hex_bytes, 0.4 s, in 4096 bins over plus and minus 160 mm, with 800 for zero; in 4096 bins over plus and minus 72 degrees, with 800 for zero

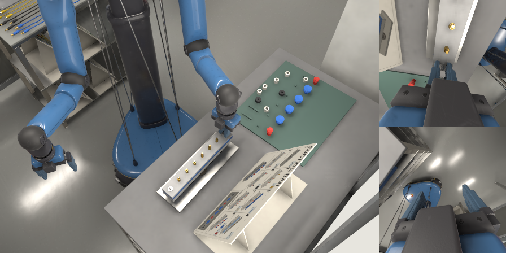R -500 1072 516, 0 100 0, -96 0 -27, 94. L 88 1104 683, 0 100 0, -74 0 67, 17. Base. Camera 1207, -3 84 54, 100 4 0

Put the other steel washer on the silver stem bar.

800800800800800800000806809874800800800D8D800800800
